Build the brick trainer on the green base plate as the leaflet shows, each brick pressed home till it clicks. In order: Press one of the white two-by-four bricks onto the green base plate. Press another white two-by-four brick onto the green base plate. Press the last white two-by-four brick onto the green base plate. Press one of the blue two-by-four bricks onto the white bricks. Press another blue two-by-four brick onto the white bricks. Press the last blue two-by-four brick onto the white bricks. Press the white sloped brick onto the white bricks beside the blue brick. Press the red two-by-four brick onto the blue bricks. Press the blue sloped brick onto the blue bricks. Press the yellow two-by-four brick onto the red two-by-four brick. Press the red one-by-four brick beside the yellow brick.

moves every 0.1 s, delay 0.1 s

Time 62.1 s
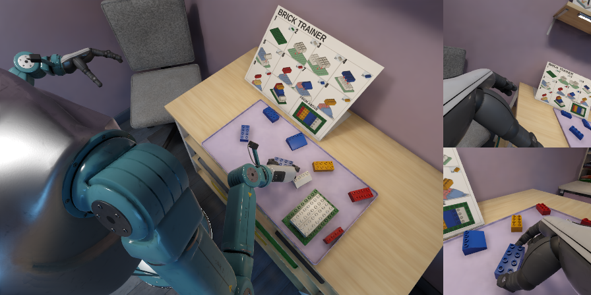C561 R543677328522576562594500467037t516510625i516582625m506543569e494629237 L399632400585541466459508409096t515512623i521394624m504394625e316629331

R520475471500515500500e502492490
R525480465500517500500m500500497e499493490
R527486461500518500500e496495490
R528492460500518499500e496497492
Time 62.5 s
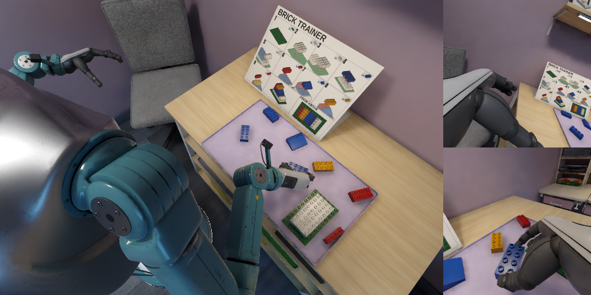C561 R552666316533576556586500449037t515510625i516582625m506543566e495626232 L399632400585541466459508409096t515512623i521394624m504394625e316628331

R528498460500518499500m500501498e496498495
R527503462500517500500e496500498
R521507470500514500500e496502501
R514510480500511499500e497504504
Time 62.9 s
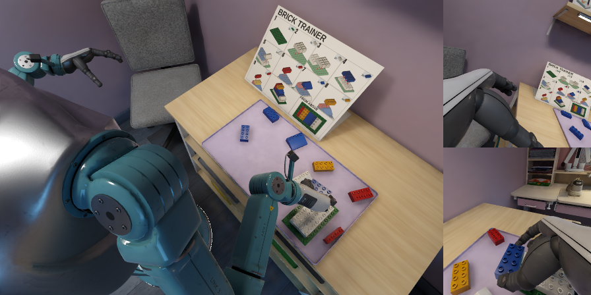C561 R564664299547575546570501428038t515510625i516582625m506544563e493625229 L399632400585541466459508409096t515512623i521394624m504394625e316629331

R507507491
R502503497
hold
hold
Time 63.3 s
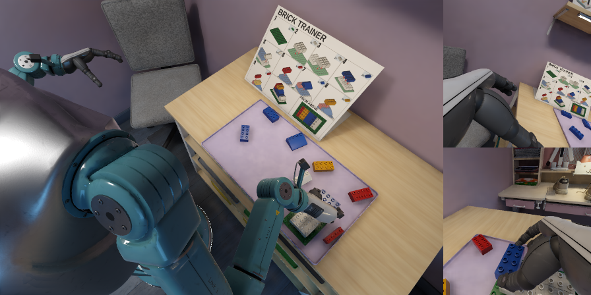C561 R568667293552575542563500422038t515510625i516582625m506544563e492626230 L399632400585541466459507409096t515512623i521394624m504394625e316629331

R500507501499500501500
R500513501
R500513501500500501500
R499510500t503533493m500501500
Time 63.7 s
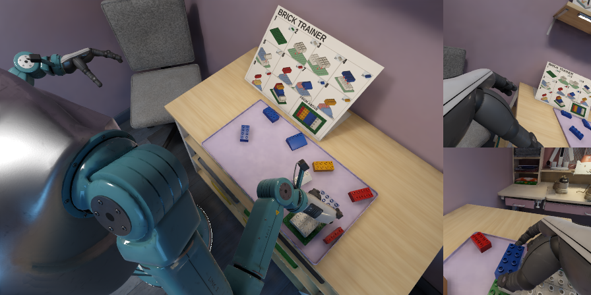C561 R568670294551576541563500422038t515510625i516582625m506544563e492626231 L399632400585541466459508409096t515512623i521394624m504394625e316629331

R499507500
R499505499
R499503499
hold
